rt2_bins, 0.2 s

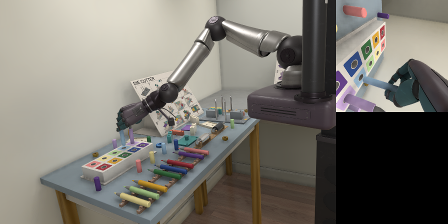R 544 427 128, 82 22 -53, -26 97 0, 4, tips 15 34 124, 16 60 126, 7 46 63, -10 43 56, -22 42 51. Base. Camera -356 853 420, 78 -58 -25, -61 -78 -11

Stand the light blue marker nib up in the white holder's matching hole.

0 129 128 125 130 128 128 255 128 128 128 128 128 128 128 128 128 128 128 128 128 128 128 128 128 128
